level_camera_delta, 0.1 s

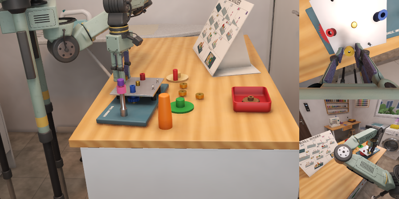R -116 395 1142, 0 100 0, -54 0 -84, 33. Base. Camera 473, -3 40 92, 100 6 0

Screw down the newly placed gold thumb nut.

R500500500501440499500 B500500500
